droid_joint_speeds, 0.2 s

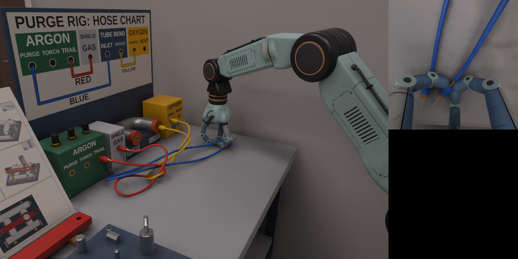R joints 25 26 73 5 70 0, 518 -232 0, -1 0 -100, 90 -44 -1, 6, tips 0 -16 131, 3 6 130, -8 8 130. Torso joints 82. Base. Camera 142 628 419, 44 -82 -36, -88 -48 2

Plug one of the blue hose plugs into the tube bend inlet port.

[0.00, -0.01, 0.00, 0.00, 0.00, 0.00, 0.92, 0.000, 0.007, -0.002, -0.006, 0.000, -0.001, 0.005, -0.005, -0.001, 0.000, 0.000, 0.000, 0.00]
